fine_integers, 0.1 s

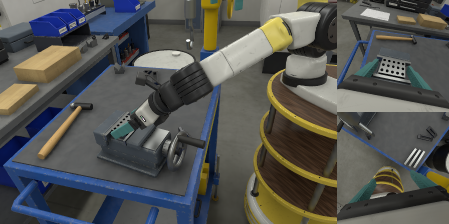R 459 -230 1284, 0 0 -100, 0 -100 0, 110. L 883 -127 1038, 44 -63 -64, -82 -58 0, 92. Camera 1033 440 1475, -37 -73 -58, -87 49 -6
45897,-23023,128430,-31406,-6,37,11000,88265,-12708,103835,22552,-11726,10557,9189

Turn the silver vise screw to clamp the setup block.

45861,-23032,128441,-31414,-5,16,11000,87257,-11421,105298,22551,-11738,10542,9189
